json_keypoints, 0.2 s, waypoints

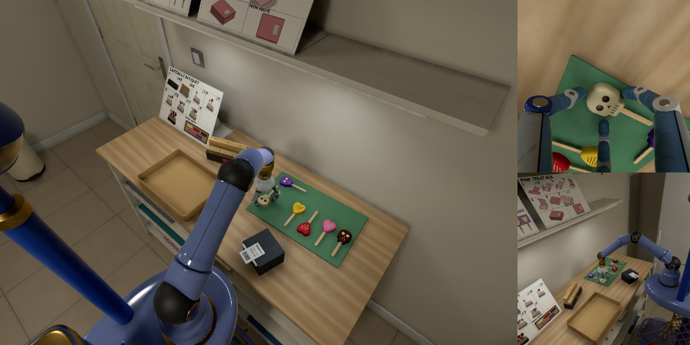R 588 176 35, 0 1 -100, 100 7 0, 64, tips 0 -40 147, 35 20 146, -35 20 147. Base. Camera 12 -321 1026, 50 46 -74, 67 -74 -1
{"arm": {"points": [588.4, 175.2, 154.8, 546.1, 173.3, 34.9, 629.8, 179.3, 34.7], "thumb": [0.0, -39.7, 146.5], "index": [34.7, 19.7, 146.5], "middle": [-34.8, 20.2, 146.6]}, "base": [0.0, 0.0, 0.000]}

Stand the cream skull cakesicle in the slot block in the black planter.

{"arm": {"points": [588.4, 175.2, 150.5, 546.0, 173.4, 30.6, 630.1, 179.5, 30.5], "thumb": [0.0, -39.9, 146.5], "index": [35.0, 19.8, 146.5], "middle": [-35.1, 20.2, 146.6]}, "base": [0.0, -0.1, 0.000]}
